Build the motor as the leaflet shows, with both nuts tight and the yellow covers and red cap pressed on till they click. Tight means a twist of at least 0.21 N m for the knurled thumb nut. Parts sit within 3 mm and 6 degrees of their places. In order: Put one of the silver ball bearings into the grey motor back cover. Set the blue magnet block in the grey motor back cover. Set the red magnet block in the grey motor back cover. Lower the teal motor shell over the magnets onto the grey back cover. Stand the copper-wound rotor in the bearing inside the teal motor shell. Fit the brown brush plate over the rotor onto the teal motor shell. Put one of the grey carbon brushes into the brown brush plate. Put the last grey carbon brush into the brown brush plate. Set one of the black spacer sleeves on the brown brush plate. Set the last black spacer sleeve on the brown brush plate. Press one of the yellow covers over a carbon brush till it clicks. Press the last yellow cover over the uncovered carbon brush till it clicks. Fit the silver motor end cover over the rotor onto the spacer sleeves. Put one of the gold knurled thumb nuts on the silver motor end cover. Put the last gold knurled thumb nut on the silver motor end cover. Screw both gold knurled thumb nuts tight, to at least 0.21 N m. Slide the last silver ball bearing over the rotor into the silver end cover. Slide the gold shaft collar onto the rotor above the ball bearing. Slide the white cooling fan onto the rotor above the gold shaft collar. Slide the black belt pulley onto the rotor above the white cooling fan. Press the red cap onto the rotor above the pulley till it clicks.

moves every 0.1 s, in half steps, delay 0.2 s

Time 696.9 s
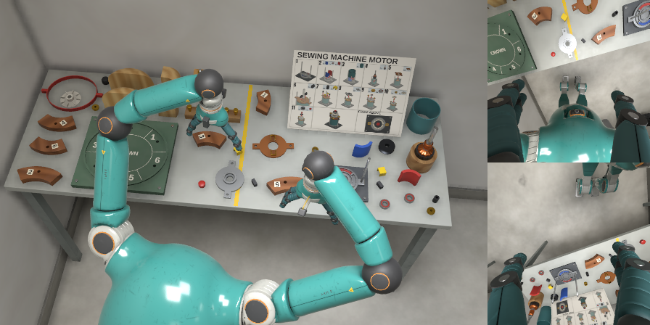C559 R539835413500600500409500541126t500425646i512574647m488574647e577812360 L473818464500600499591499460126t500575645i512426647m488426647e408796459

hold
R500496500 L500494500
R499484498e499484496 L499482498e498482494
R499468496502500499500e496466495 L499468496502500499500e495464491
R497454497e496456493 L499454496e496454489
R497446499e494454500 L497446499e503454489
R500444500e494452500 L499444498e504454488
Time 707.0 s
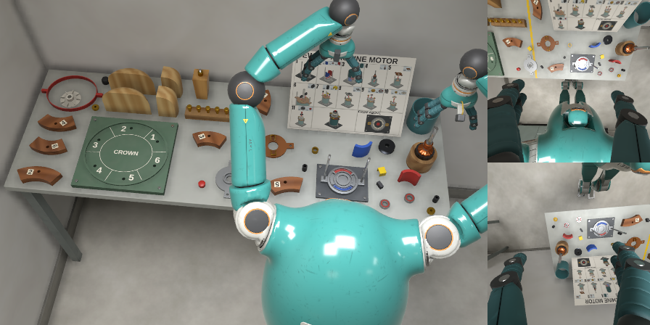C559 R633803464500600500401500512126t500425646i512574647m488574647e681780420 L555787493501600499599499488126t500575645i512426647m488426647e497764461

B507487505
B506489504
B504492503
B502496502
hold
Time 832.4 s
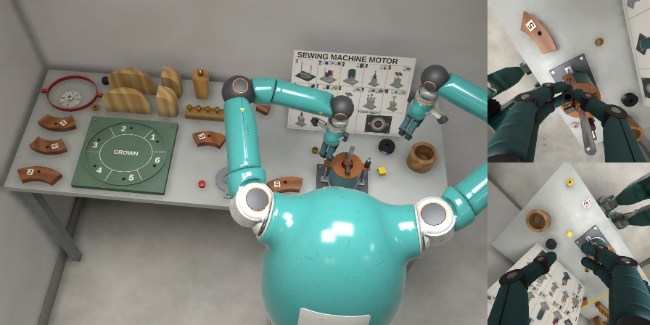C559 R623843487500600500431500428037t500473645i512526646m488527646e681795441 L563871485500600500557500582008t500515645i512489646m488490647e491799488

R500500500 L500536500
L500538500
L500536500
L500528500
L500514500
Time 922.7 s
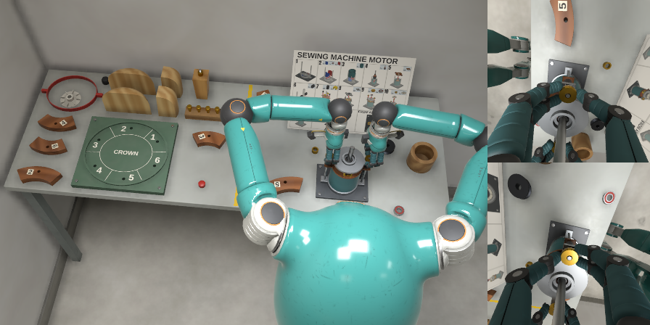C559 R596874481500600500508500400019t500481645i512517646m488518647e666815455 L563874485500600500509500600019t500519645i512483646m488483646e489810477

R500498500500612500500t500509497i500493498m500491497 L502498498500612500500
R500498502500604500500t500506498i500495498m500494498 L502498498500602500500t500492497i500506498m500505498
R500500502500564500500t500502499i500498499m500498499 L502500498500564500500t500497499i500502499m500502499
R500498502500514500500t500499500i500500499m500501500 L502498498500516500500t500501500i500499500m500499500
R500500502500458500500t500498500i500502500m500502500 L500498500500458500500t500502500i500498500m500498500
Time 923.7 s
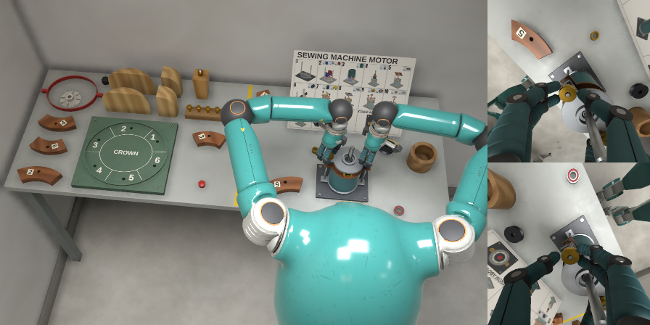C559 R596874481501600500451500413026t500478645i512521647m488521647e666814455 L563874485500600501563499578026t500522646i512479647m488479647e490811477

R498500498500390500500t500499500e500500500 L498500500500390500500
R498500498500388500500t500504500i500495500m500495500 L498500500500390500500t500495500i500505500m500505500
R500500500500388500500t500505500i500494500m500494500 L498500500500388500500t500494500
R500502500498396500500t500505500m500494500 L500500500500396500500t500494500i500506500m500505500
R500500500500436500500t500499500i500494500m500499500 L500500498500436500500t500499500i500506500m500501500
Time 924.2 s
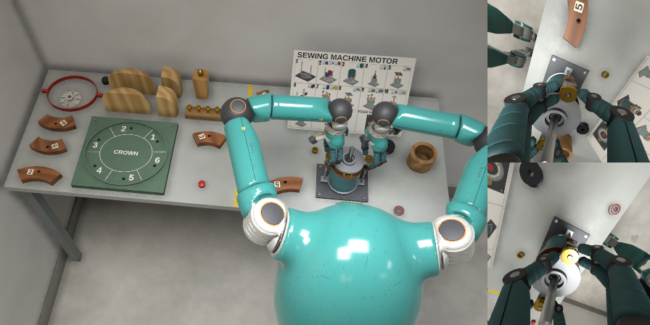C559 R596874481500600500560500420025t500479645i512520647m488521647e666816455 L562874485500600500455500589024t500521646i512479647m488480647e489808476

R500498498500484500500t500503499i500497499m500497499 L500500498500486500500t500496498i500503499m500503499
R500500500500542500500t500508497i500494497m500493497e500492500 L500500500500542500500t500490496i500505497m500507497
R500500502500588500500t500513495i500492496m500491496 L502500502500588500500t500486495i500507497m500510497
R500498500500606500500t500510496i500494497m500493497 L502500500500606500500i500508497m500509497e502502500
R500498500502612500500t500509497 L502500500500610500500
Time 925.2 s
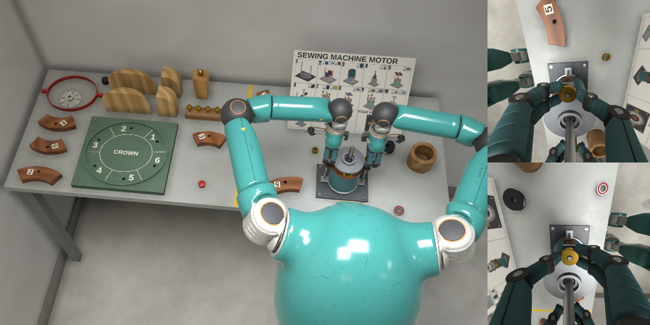C559 R596875481500600500476500403019t500481645i512517647m488518647e666814455 L563874485500600500540500592019t500518646i512483646m488482646e490811477

R502498500500604500500t500510496i500492497m500491497 L502498498500604500500
R500498500500566500500 L500498498500564500500
Rt500511496i500490497m500490497 L500498498500522500500
Rt500512495i500489496m500489496
R500498502
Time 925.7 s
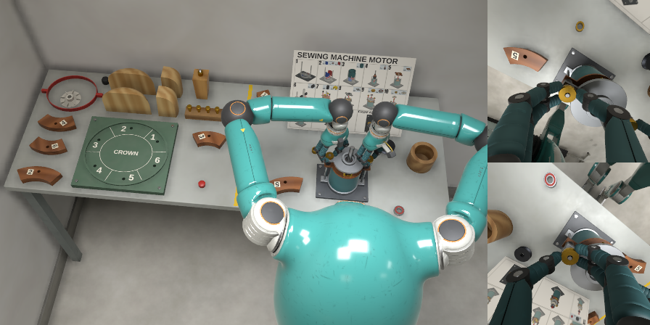C559 R596875480500600499413500451019t500482645i512517647m488518647e666814455 L563874485500600500594500534019t500518646i512483646m488482646e490812477

Rt500509497i500492497m500492497 Lt500490496i500507497m500507497
Rt500503499i500497499m500497499 Lt500497499i500502499m500502499
R500498502502492500500t500499500i500501500m500501500 L500498498500492500500t500501500i500499500m500499500
R500498502500454500500t500498500i500502500m500502500e500494500 L500498500500454500500t500502500i500498500m500498500e498488500
R500498502500412500500t500497500i500503500m500503500 L500500500500412500500t500503500i500497500m500497500
R500500500500392500500t500497500m500503500 L498500500500392500500t500503500i500497500m500497500
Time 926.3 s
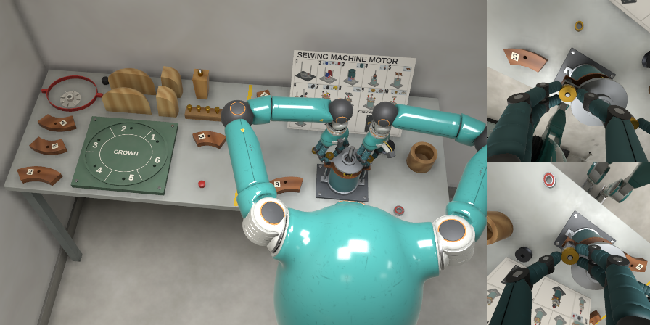C559 R596874481500600500416500445022t500480645i512519647m488519647e666814455 L563874485500600500592500540022t500520646i512481647m488481647e490812477

R500500498500388500500i500501499m500503500 L498500500500388500500i500497500
R498500500500390500500i500502500e498502500 L498500502500390500500i500498500
R498502500500388500500i500502500 L498500502500388500500
R498500498500388500500 L498500500500388500500
R500502498500390500500t500504500i500495500m500495500 L498500500500388500500t500495500i500504500m500504500
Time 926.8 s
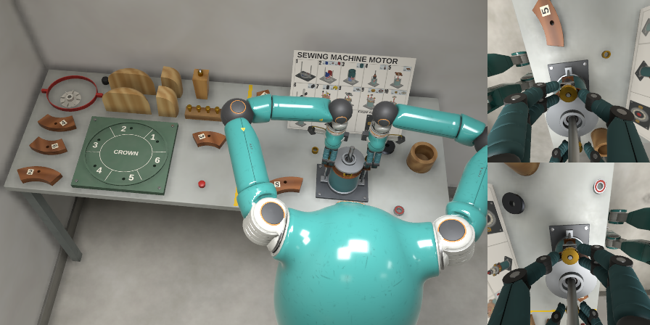C559 R596874481500600500512500401028t500477645i512522647m488523647e666815455 L563874485500600500505500600029t500523646i512478647m488478647e490809476

R500500500500390500500m500494500e498500502 L500498500500388500500t500494500i500505500m500505500e502486498
R498500498500396500500t500504501i500494500m500494500 L500500498500396500500t500494500i500505500m500505500
R500498498500436500500t500499500i500494500m500497500 L500500498500438500500t500499499i500505500m500505500
R500498500500484500500t500501499i500499499m500498499 L500500498500486500500t500497499i500501500m500501500
R500500502500542500500t500507497i500496498m500495498 L500500500500542500500t500492497i500503499m500505498
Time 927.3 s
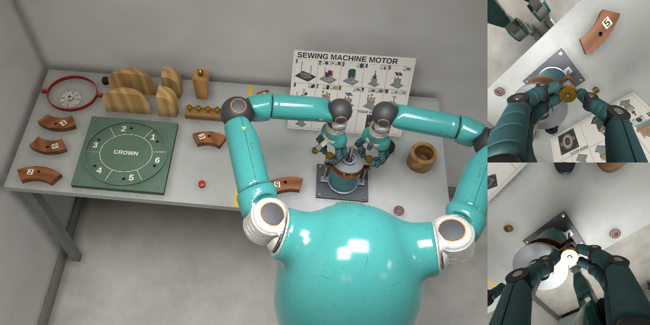C559 R596874480500600500585500447022t500479646i512518647m488518647e666816455 L562874485500600500425499566021t500520646i512482647m488482647e490807476

R500500502500588500500t500512496i500493497m500492497 L500500500500588500500t500486495i500506497m500508497
R500498502500608500500t500515495i500490497m500489496e500490500 L502500500500608500500t500484494i500510496m500510496
R502498500502610500500t500513495 L502498500500610500500
R502498500502612500500 L502498500500612500500
R502498500500612500500i500490496 L502498498500612500500e502502500
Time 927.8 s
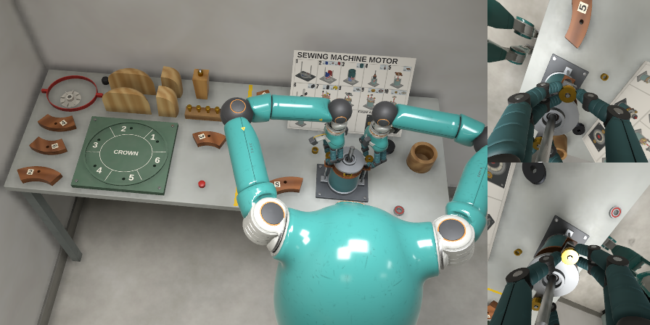C559 R596875481500600500528500404019t500482645i512517647m488518647e666815455 L563874485500600500489500599019t500518646i512483646m488483646e489810477

R502498500500612500500 L502498498500612500500
R502498500500612500500 L502498498502612500500
R502498500500612500500e500490500 L502498498502612500500
R502498500500604500500t500509497i500493498m500492498 L502498498500602500500t500489496i500507498m500507498
R500498500500564500500t500503499i500497499m500497499 L500498498500564500500t500496499i500502499m500502499
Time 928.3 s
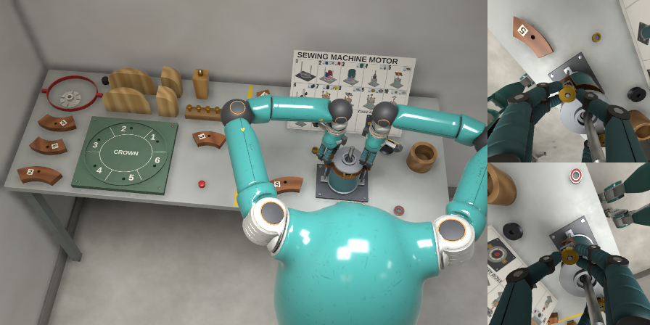C559 R596875481500600500431500428019t500482645i512517646m488518647e666814455 L563874485500600501581499559019t500518646i512483646m488483646e489811477

R500498500500514500500t500499500i500501500m500501500 L500498498500516500500t500501500i500499500m500499500
R500498500500458500500t500498500i500502500m500502500 L500498500500458500500t500502500i500498500m500498500
R500500502500412500500t500497500i500503500m500503500 L500500500500412500500t500503500i500497500m500497500e502488498
R498500500500392500500t500497500 L498500500500392500500t500503500i500497500m500497500
R498500500500390500500t500498500m500502500 L498500502500390500500i500497500
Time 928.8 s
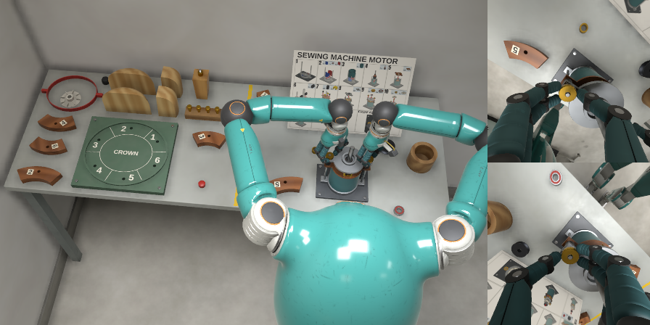C559 R596874481500600500427500432023t500480645i512520647m488520647e666814455 L563874485500600501584499555023t500521646i512480647m488481647e489812477

R498502500500388500500i500502500e500502502 L498502500498388500500t500502500i500499500
R500500500500388500500t500499500 L498500500498388500500
R500500498500388500500 L498500500500388500500t500501499
R498500498500388500500t500504500i500495499m500494499 L500498500502388500500t500494499i500504500m500505500e500484498
R498500498500390500500 L500500500500390500500i500505500
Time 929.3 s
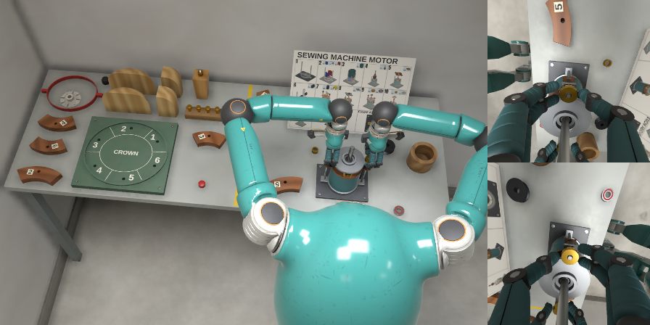C559 R596874481500600500533500405029t500477645i512522647m488522647e666815455 L563874485500600500484500599029t500524646i512478647m488478647e489810477

R500498500500398500500t500505500i500494500m500494500e500500500 L498500500500398500500i500505500m500505500
R500500500500436500500t500499500i500495500m500498500 L498500498500434500500t500501500i500505500
R500500500500484500500t500503499i500499499m500498499 L500500498500484500500t500497499i500502499m500503499
R500500500500542500500t500508497i500496498m500494498 L500500500500542500500t500492497i500505498m500507497
R500500502500588500500t500514495i500493497m500491497 L500500502500588500500t500486495i500507497m500510496
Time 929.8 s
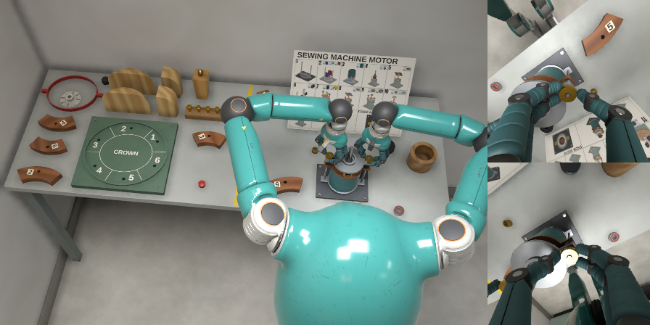C559 R596874480500600500585500447022t500479646i512518647m488518647e666816456 L563874485499600501425499566022t500521646i512482647m488482647e490807476

R500500502500606500500i500492497m500491496 L502500500500608500500t500486495i500509497m500510496
R502500500500612500500t500513495i500491497m500490496e500490498 L502498500500612500500
R502498500500612500500m500489496 L502498500500612500500m500510497
R502498500500612500500 L502498500500612500500
R502500500500612500500 L502498498500612500500
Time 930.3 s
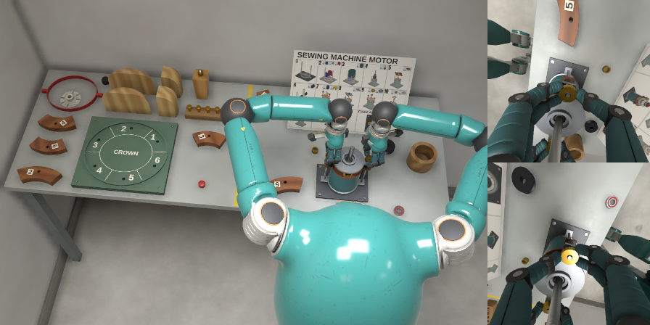C559 R596874481500600500507500400019t500482645i512517646m488517646e666815455 L563874485500600500509500600019t500519645i512483646m488483646e489810477

R502498500502610498500e498490500 L502498498500610500500e500500500
R502498500500612498500 L502498498500612500500
R502498500500604500500t500509497i500493498m500492498 L502498498500604500500t500490497i500506498m500507498
R502498500500564500500t500503499i500498499m500497499 L502498498500564500500t500497499i500502499m500503499
R500498500502516500500t500499500i500501500m500501500 L500498498500516500500t500501500i500499500m500499500
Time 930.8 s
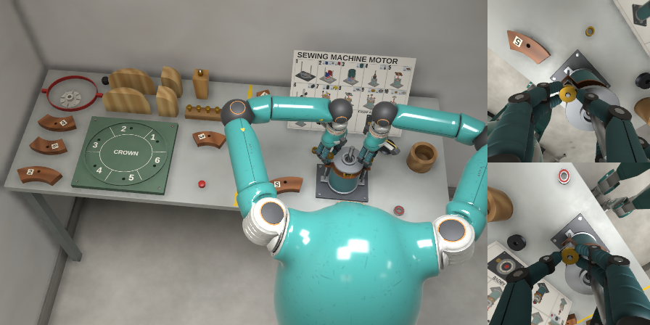C559 R596875481501600499419500442019t500482645i512517646m488518646e666814455 L563874485500600500590500544019t500519645i512483646m488483647e490812477

R500500502500458500500t500498500i500502500m500502500 L500500500500458500500t500502500i500498500m500498500
R500500502500412500500t500497500i500503500m500503500e500498500 L500500500500412500500t500503500i500497500m500497500
R500500500500394500500 L500500500500392500500
R498500498500390500500 L498500502500390500500t500502500
R498500500498388500500 L498500502500388500500i500498500m500498500e500486498
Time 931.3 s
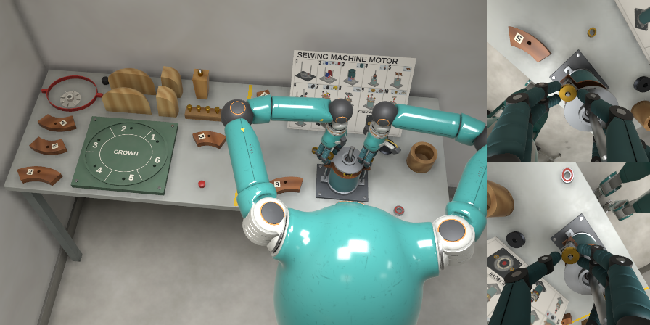C559 R596874481501600500442500418025t500479645i512521646m488521647e666814455 L563874485500600500571500571025t500522645i512480647m488480647e490811477

R498500500500388500500 L498500500500388500500
R500500498500388500500t500499500 L498500500500390500500
R500502498500390500500t500504500i500496500m500495500e500500500 L498500500500390500500t500496500i500504500m500505500
R498500500500390500500 L498498500500388500500t500495500i500505500m500506500
R498498500500396500500t500504500i500495500m500495500 L498500498500396500500t500495500i500505500m500506500
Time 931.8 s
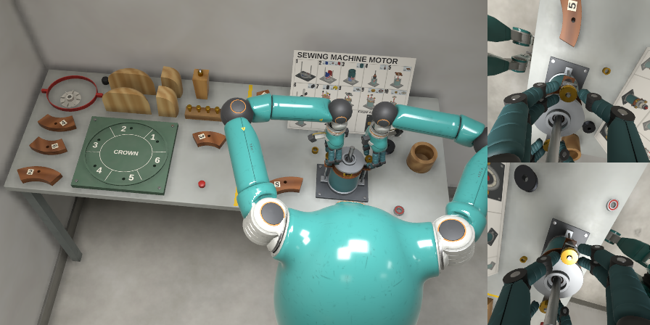C559 R596874481500600500542500409027t500478645i512521646m488522647e666816455 L563874485500600500474500597028t500523646i512478647m488478647e490809476

R500500498500434500500t500499500i500495500m500500499 L500502498500436500500t500500499i500505500m500501499
R500500500500484500500t500503499i500499500m500497499 L500500500500484500500t500496498i500503499m500505498
R500500500500544500500t500508497i500496498m500493498 L500500500500542500500t500490497i500505498m500509497
R500500502500588500500t500511497i500495498m500492498 L500500502500588500500t500488496i500506497m500510497
R500500502500606500500t500510497e500490500 L502498502500608500500t500491497i500505498m500507498e502502502
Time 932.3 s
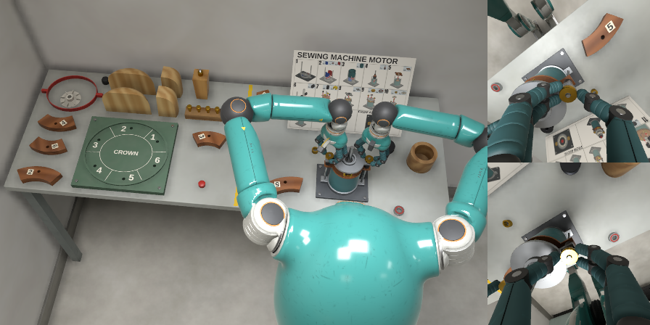C559 R596874481500600500582500443022t500479646i512518647m488519647e666816455 L562874485500600500428499570021t500520645i512483647m488482647e489808476

R502500500500610500500i500495498 L502498500500610500500
R502498500500612500500i500494498m500492497 L502498500500612500500t500491497i500506498m500508497
R502500500500612500500 L502498500500612500500
R502500500500612500500e500492498 L502498498500612500500
R502498500500612500500 L502498498502612500500
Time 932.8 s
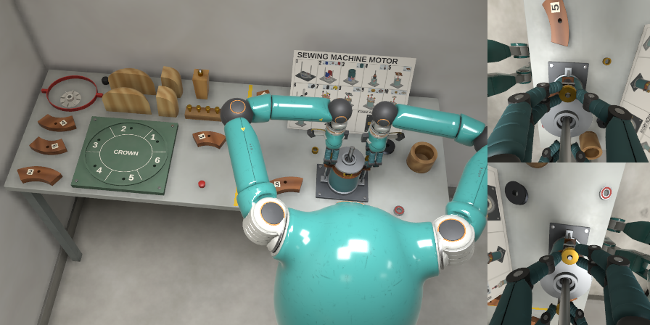C559 R596874481500600500486500401019t500481645i512517646m488518647e666815456 L563874485500600500530500595019t500519645i512483646m488483647e489810477

R500498500502610500500 L502500498500610500500t500489496i500507498m500508497
R500500500502602500500 L502498498500602500500m500509497
R500498500500564500500 L502498498500564500500t500488495i500508497
R500498500500526500500t500510496i500493497m500491497 L500498498500524500500m500510497
Rt500508497i500494498m500492498 L500498498500504500500
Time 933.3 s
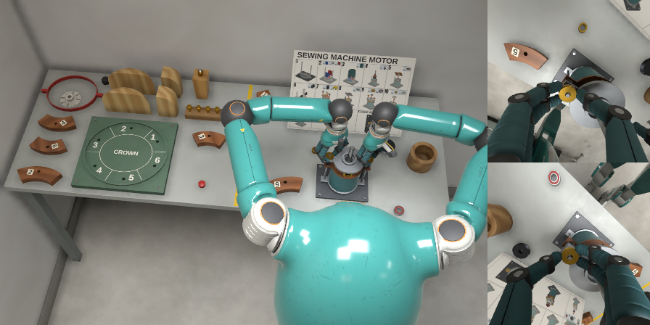C559 R596874480501600500414500449019t500481645i512518646m488518647e666814455 L563874485500600500593500536019t500519645i512483646m488483646e489812477

Rt500509497i500493498m500491498
Rt500508497i500494498m500493498 Lt500491497i500506498m500507498
R500500502500498500500t500503499i500498499m500497499 Lt500497499i500502499m500503499
R500500502500490500500t500499500i500501500m500501500 L500498498500490500500t500501500i500499500m500499500
R500498502500454500500t500498500i500502500m500502500e500496500 L500498500500452500500t500502500i500498500m500498500e500490500
R500500500500414500500t500497500i500503500m500503500 L500500500500412500500t500503500i500497500m500497500
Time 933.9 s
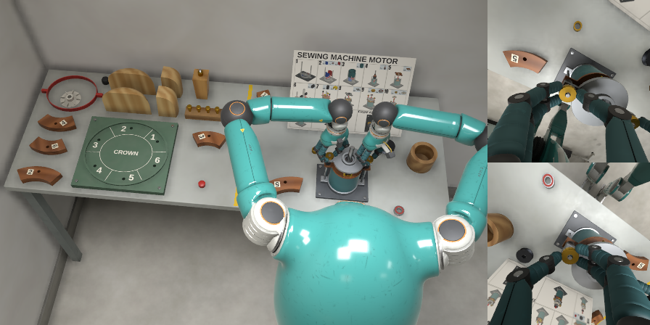C559 R596874481501600500413500451020t500481645i512518646m488518647e666814455 L563874485500600501594500533020t500519645i512482646m488483647e489812477

R500500500500394500500t500497500 L498500500500392500500i500497500m500497500
R498500500498388500500 L498500500500388500500
R498500500498388500500e500500500 L498500500500390500500m500498500
R498502498500390500500 L500500500500390500500i500499500
R500500498502390500500 L500500500500388500500t500501500e500486498
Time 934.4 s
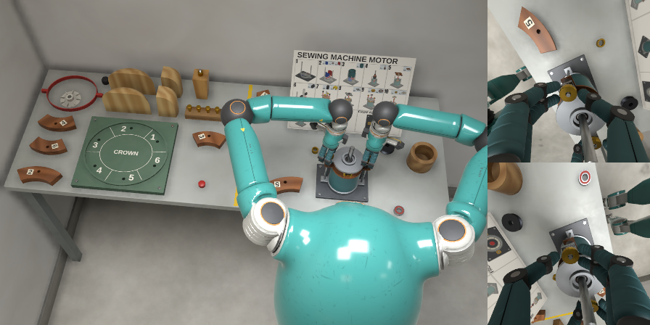C559 R596874481500600500470500404027t500478645i512522646m488522647e666815455 L563874485500600501545499589027t500523645i512479646m488479647e490811477

R500500498500388500500t500504500i500496500m500495499 L498500500500388498500t500496500i500504500m500505500
R500500500500388500500t500505500i500495500m500494499 L498498500500388500500t500495500m500506500
R498500500500398500500t500505500m500494500 L498502500498398500500t500495500i500505500m500506500
R498500498500436500500t500499500i500495500m500499500 L500500500500436500500t500501500i500505500m500501499
R500500500500484500500t500502500i500499500m500499500 L500500500500484500500t500497499i500501500m500503499
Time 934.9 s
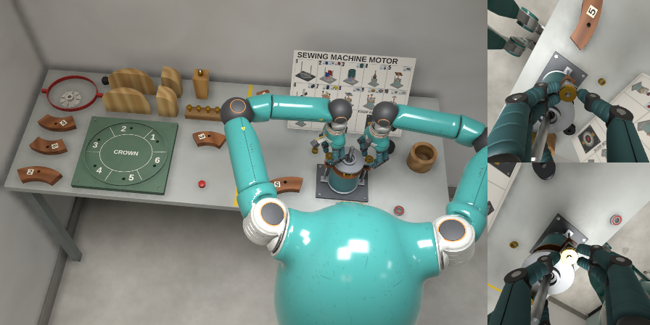C559 R596874481500600500568500427023t500479646i512519647m488519647e666816455 L562874485499600501445499584023t500521646i512481646m488481647e490808476

R500500500500542500500t500507497i500496498m500496498e500490500 L500500500500542500500t500492497i500504498m500507497
R500500502500588500500t500512496i500494497m500493497 L500500502500588500500t500487495i500507497m500510496
R502500502500606500500t500510496 L502500502500608500500m500509497e500502500
R502498500500610500500i500494498m500493498 L502498500500612500500i500508497m500509497
R502498500500612500500 L502498500500610500500m500510497
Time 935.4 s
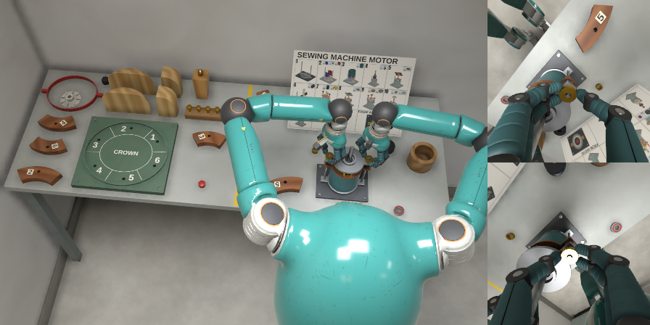C559 R596874481500600500564500423020t500481645i512517646m488518646e666815456 L562874485499600500450500586020t500519645i512483646m488482646e489809476

R502500500500612500500t500509497 L502498500500610500500
R502498500500612498500e498490500 L502498498500612500500t500488496
R502498500500612498500 L502498498500614500500
R502500500500610500500 L502498498500610500500
R502498500502604500500t500506498i500495499m500494498 L502498498500602500500t500490497i500506498m500508498
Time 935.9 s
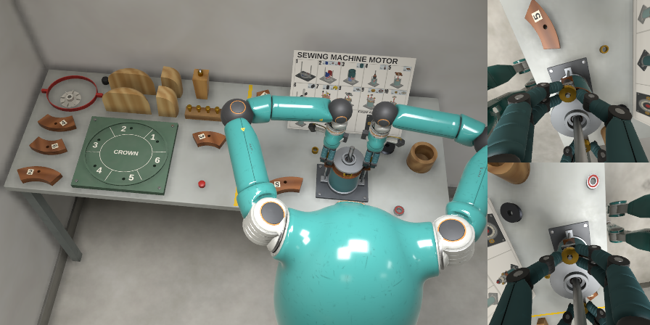C559 R596874481501600499456500410019t500482645i512517646m488518647e666814455 L563874485499600500558500581019t500519645i512483646m488483646e490811477

R500498500502564500500t500502499i500498499m500498499 L502498498500564500500t500497499i500502499m500503499
R500500500500514500500t500499500i500501500m500501500 L502498498500516500500t500501500i500499500m500499500
R500500500500458500500t500498500i500502500m500502500e500496500 L500498498500458498500t500502500i500498500m500498500e498490500
R500498500500414500500t500497500i500503500m500503500 L500500500500412498500t500503500i500497500m500497500
R500500500500394500500t500497500m500503500 L498500500500392500500
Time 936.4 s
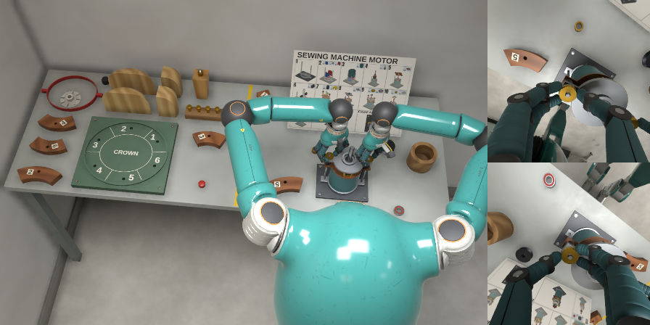C559 R596874481501600500417500445022t500481645i512519647m488519647e666814455 L563874485500600500592500540022t500520646i512481646m488481647e489812477

R498500500500390500500 L500500500500390500500
R498500500500388500500i500501500e498502500 L498500500500388500500m500498500
R498500500498388500500t500499500 L498500500500390500500i500499500
R500500500498388500500i500501500 L498500500500390500500t500501500
R500502498500388500500t500504500i500496500m500495500 L498502500498388500500t500496500i500503501m500505500e502488500
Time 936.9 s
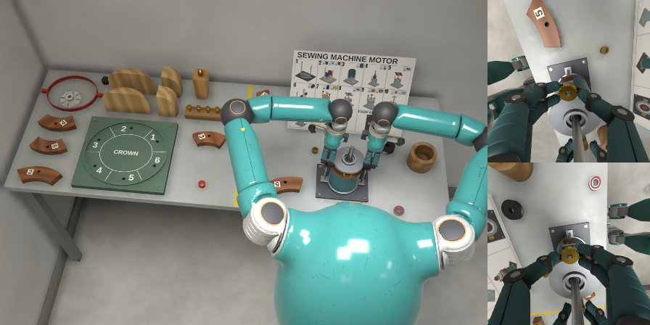C559 R596874481500600500501500400028t500477645i512522647m488522647e666815455 L563874485500600501515499599027t500523646i512479646m488479647e489810476

R498500500502390500500t500505500i500495500e500500500 L498500500498388500500t500495500i500504501m500506500
R498498500500398500500m500495500 L500498500500398500500t500495500i500505500m500506500
R498498498500436500500t500499500i500495500m500499500 L500498500500436500500t500499500i500506500m500501500
R500502498500484500500t500499500i500495500 L500500500500484500500t500498499i500502499m500503499
R500500500500542500500t500504499i500498499m500497499 L500500500500542500500t500493497i500505498m500506497
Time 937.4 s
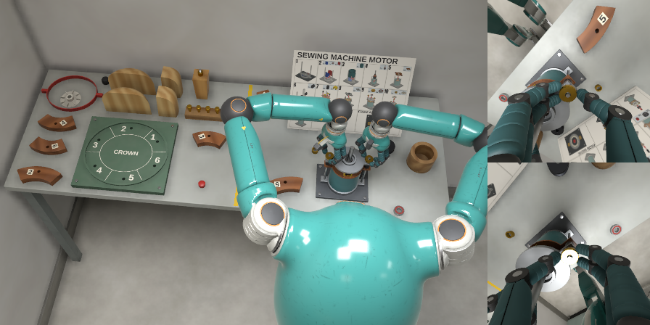C559 R596874481500600500580500440022t500480646i512518647m488520647e666816456 L563874485500600500431499573022t500520646i512482647m488481648e490807476

R500500502500588500500t500510497i500496498m500493498 L500500500500588500500t500487496i500508497m500510497
R500500502500608500500t500508497i500498498m500494498e500492500 L500500500500608500500t500485494i500510496m500511496
R502500500500610500500t500508497i500496498m500493498 L502500500500612500500t500486495
R502500500500612500500t500508497i500494498m500492497 L502498500500612500500
R502500500500612500500t500509497i500493498 L502498500500610500500
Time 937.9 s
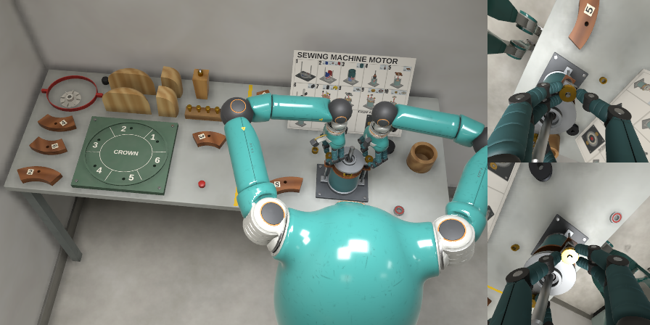C559 R596874481500600500547500412020t500481645i512517646m488519647e666815456 L563874485500600500468500595019t500519645i512483647m488483647e489809476

R502498500502612500500m500492497e500490500 L502498500502612500500
R502498500502610500500 L502498498502612500500e500500500
R500500500500610500500t500510497m500491497 L502498498500610500500
R500498500500606500500t500507498i500495499m500493498 L502498498500604500500t500490497i500507498m500508498
R500500500500566500500t500502499i500498499m500498499 L500498498500566500500t500497499i500503499m500503499
